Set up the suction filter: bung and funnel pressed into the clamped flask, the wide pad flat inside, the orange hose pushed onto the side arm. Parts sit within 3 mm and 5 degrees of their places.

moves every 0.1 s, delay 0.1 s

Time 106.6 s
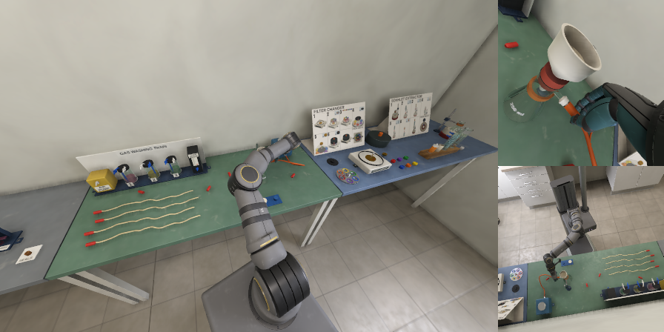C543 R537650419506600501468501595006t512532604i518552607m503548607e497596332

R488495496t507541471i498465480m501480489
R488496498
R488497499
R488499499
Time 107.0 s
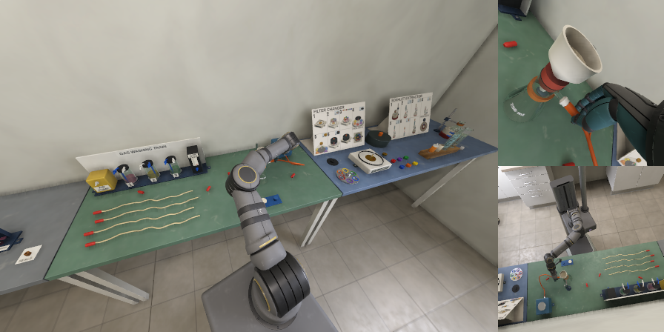C543 R537650419506600501468501595006t511533604i517552607m503549607e497596332

R488500498
R490500496
R491499495
R492498494
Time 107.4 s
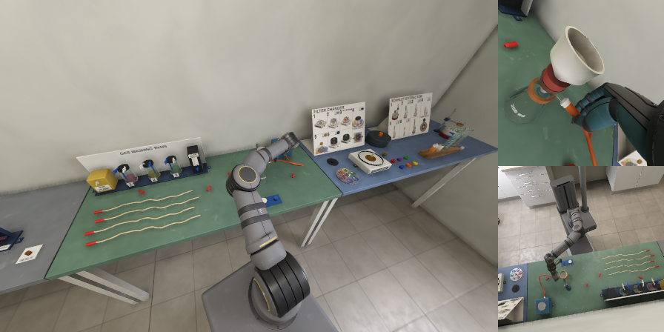C543 R537650419506600501468501595005t510533603i517552607m503550607e497596332

R494498497499498502500
R496498499499496502500
R499498501499495501500
R501499503500494501500
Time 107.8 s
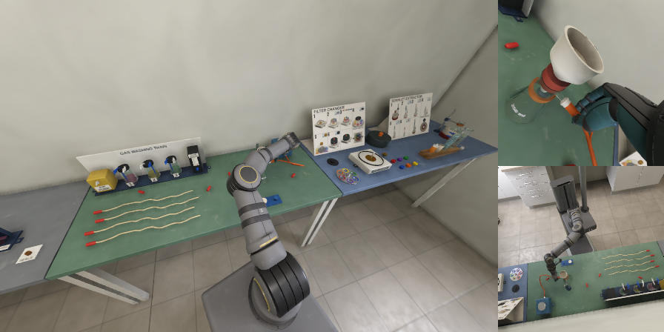C543 R537650419505600501467501594005t511533603i517552607m503550607e499596333

hold
hold
R500499501
hold
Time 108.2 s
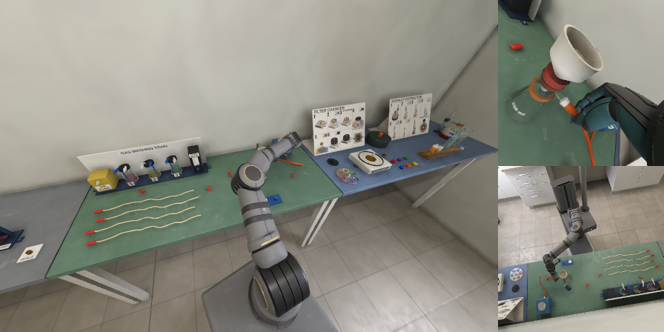C543 R538650421505600501462501593005t512532604i518552607m503549607e502597335

hold
R500499501t506537477i498469484m501482490
Rt505532483i498474487m501484492
Rt503525489i499478491m501487494
R502499502t502519493i499484494m501490495
Rt502515495i500487495m502492496
